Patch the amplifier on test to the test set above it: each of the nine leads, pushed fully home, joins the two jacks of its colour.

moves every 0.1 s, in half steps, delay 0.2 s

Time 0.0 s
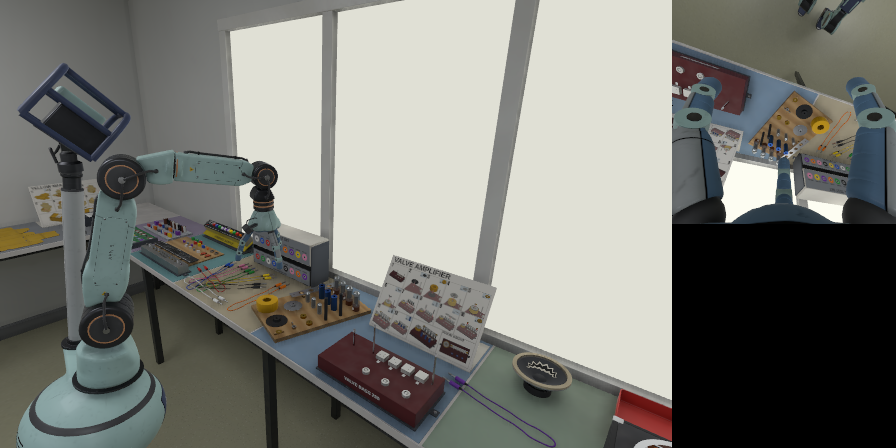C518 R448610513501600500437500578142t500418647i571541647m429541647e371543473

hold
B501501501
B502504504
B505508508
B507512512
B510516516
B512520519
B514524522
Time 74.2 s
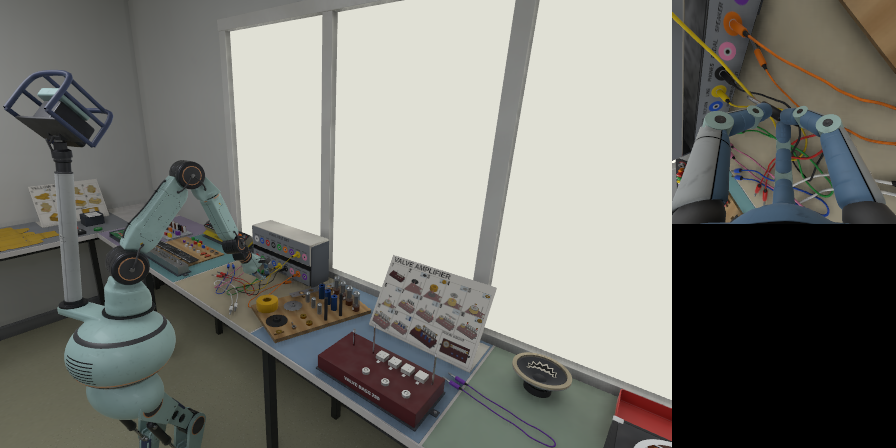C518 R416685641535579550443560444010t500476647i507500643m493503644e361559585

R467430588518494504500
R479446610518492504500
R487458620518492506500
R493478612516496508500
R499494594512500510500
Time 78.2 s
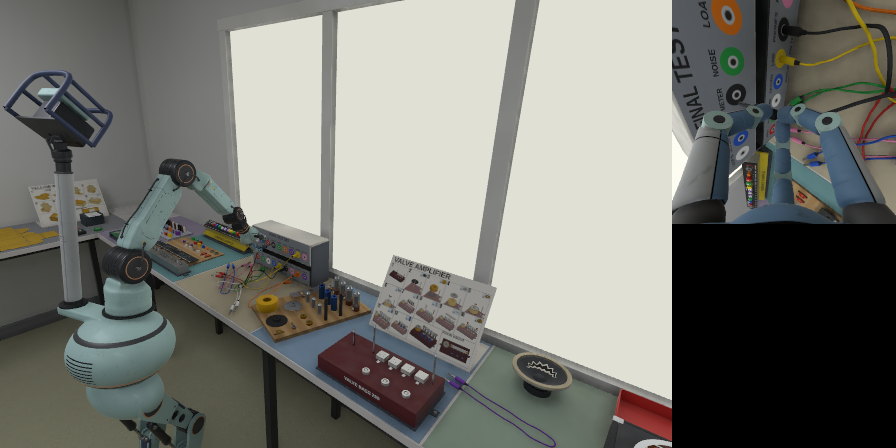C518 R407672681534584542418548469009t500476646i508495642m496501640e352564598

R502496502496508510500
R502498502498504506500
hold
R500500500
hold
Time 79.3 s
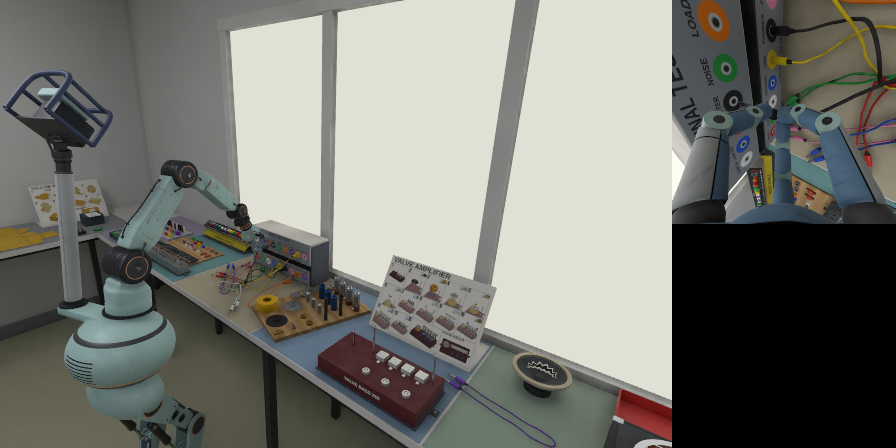C518 R408672682531587538414542472009t500476646i508495642m496501640e353565599

R510500512
R508500512
R506500508
R504500506
R502500502
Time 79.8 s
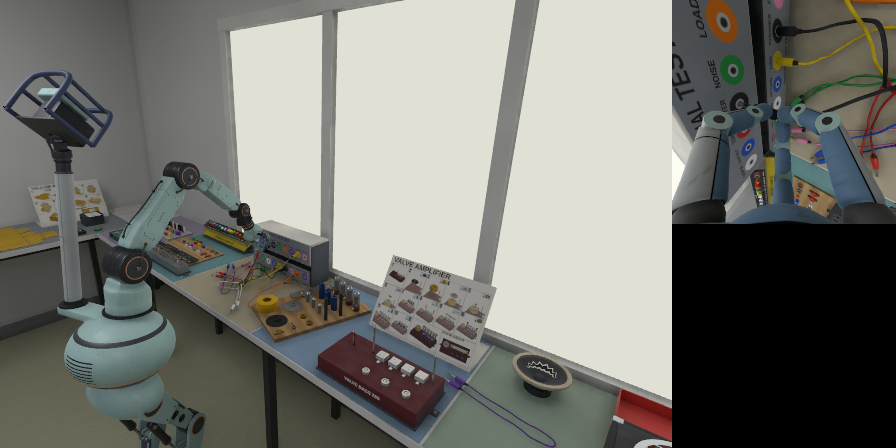C518 R410672685530587538414542472009t500476646i508495642m496501640e354567601

hold
hold
R500500500500498490500
R498502500502494480500
R498500500506492480500
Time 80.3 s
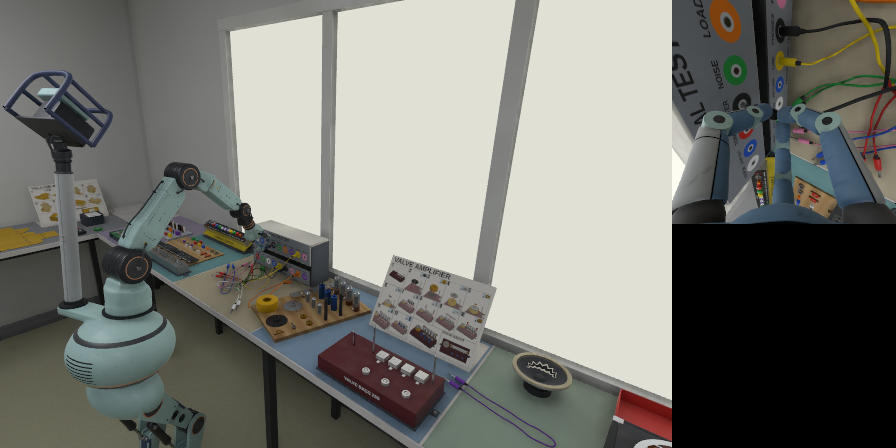C518 R411672685531587538414543472009t500476646i508495642m496501640e354567601

R500500498508490482500
R502500498508488486500
R500500500510486492500
R500498502510486496500
R500500498508486498500
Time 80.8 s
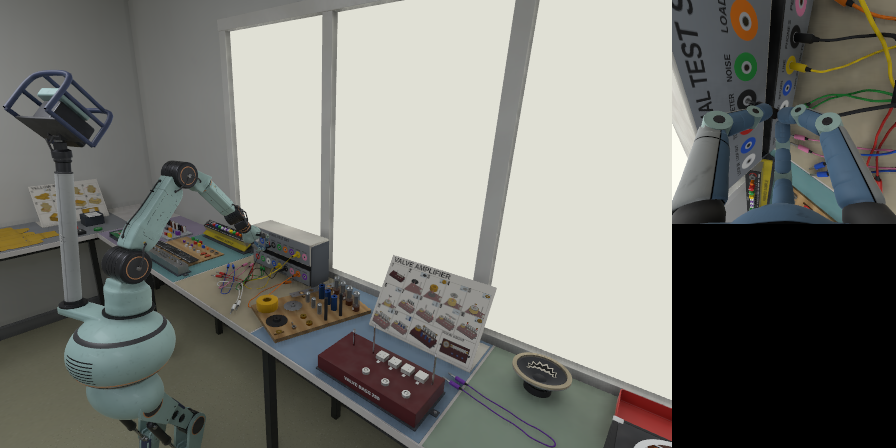C518 R411672685540578547426558467008t500476646i508496642m496501640e352565600

R500502498506486502500
R500500498506486504500
R502498500504486506500
R504498500500486508500
R502500500496490508500t500499501
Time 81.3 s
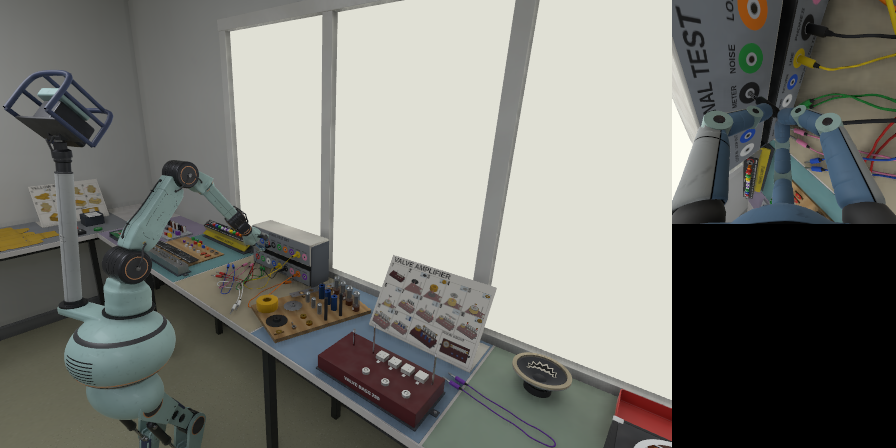C518 R411672685532575557430559461008t500476646i507497641m495500640e355565598

R502500500496494504500
R506500508
R512498514
R514496518
R516496520
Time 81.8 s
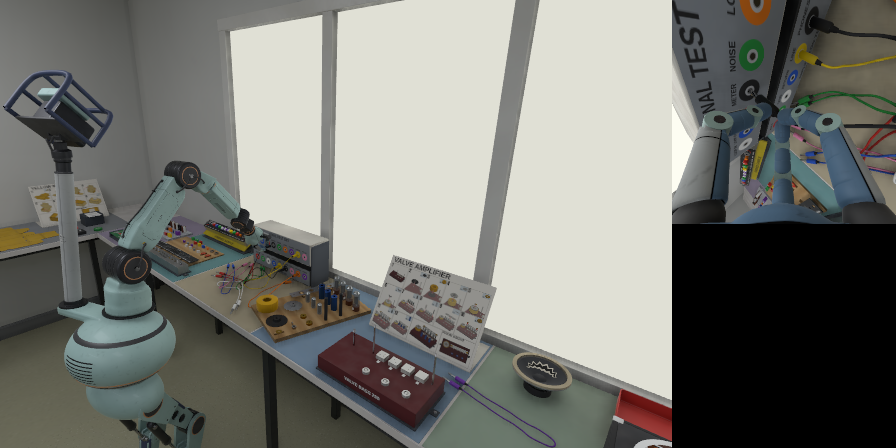C518 R411672686527578557430556456009t500475647i507497641m495501641e357566598

R518496522500500500500
R520498522
R520498526
R520496526
R522494528
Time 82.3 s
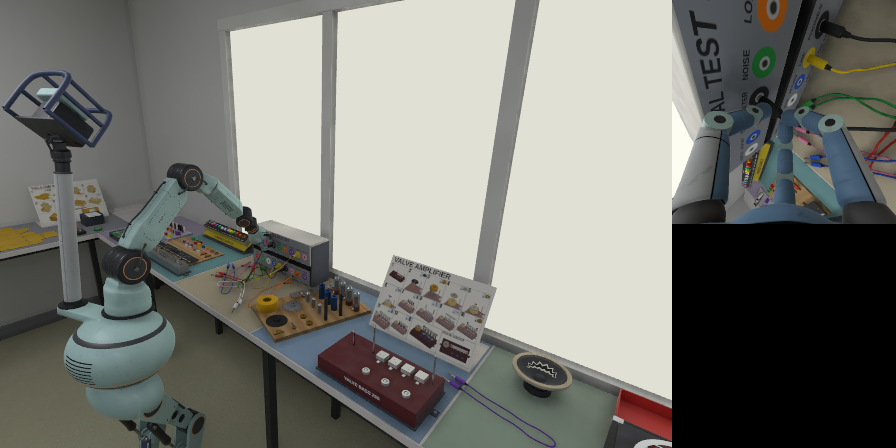C518 R415671690526578556429555456010t500475647i508502642m496505641e359568600

R524496532
R522498530
R516502526
R502508510
R492514496
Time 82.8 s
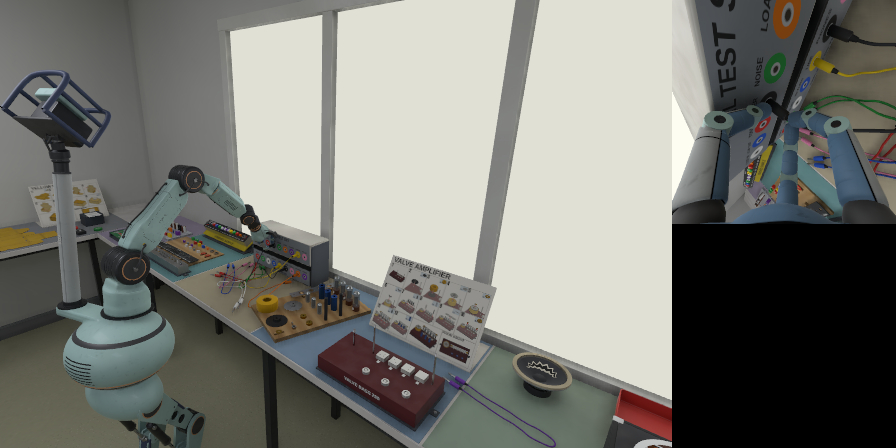C518 R416670691525579556429554455019t500475647i509510643m496513642e359569601

R492512496
R496506500
hold
R500500502
hold
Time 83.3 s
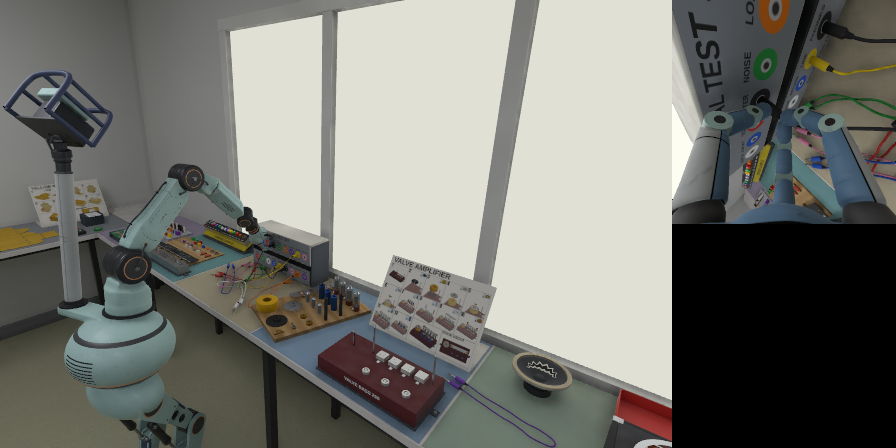C518 R415672689526578557429556456009t500475647i507499641m495503641e358568600

hold
hold
hold
Rt500505500i513512506m485509507
R500500500i515514507m483511508
R498498498i517516507m480512508
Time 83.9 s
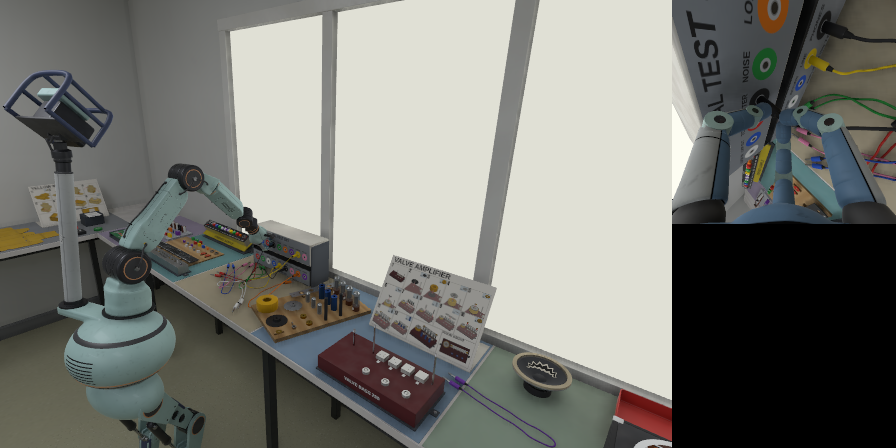C518 R415672689526578557430556456009t500475647i507499641m495502641e358568600

R496496496i511510504m492505503
R492482490i500501500m501499499
R488468488502502500500i496497498m505497498
R482452490506504496500i495496498
R476446494508508492500
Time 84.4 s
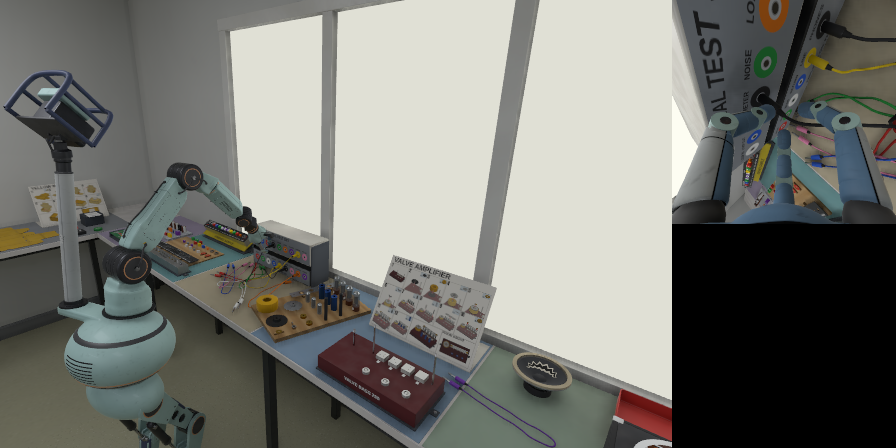C518 R413669688527578557429556457030t500480647i522514648m480512648e356565597

R468458504510514490500
R464486514508518488500
R470522516502522488500
R480552512492524490500
R488572508484526492500
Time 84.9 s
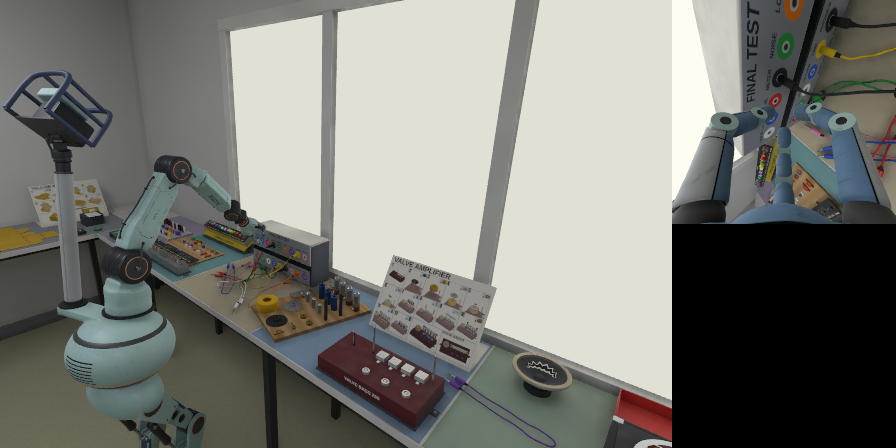C518 R405661689542570558430565471024t500480647i518510646m483510647e348560596

R492588506478532492500
R496596504474536494500
R498590504474534498500
R498576502478528500500
R498550500484520502500
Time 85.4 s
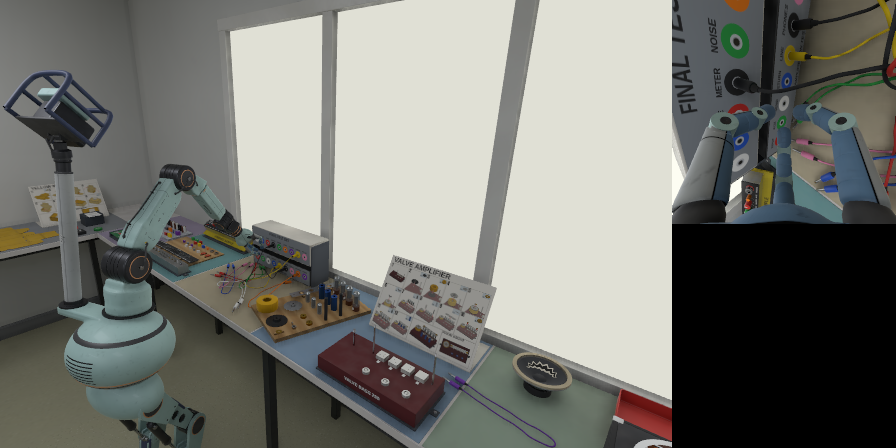C518 R404684690558576528426564478024t500480647i518510646m483510647e347576614

R498528500490512502500
R500512500
R500504500
hold
R500500500
